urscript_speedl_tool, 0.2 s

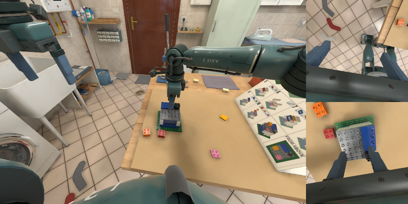R 80 340 383, 0 100 1, 7 -1 100, 47. L -274 150 269, 0 100 0, 99 0 -16, 110. Base. Camera 486, 0 66 75, 100 0 0

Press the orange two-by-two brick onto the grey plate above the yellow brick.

speedl(in_tool([0.170, -0.129, -0.005, -0.01, 0.00, -0.20]), a=5) # right
rq_move(146) # right
speedl(in_tool([0.000, 0.000, 0.000, 0.00, 0.00, 0.00]), a=5) # left
rq_move(0) # left
set_base([0.000, 0.000, 0.00])
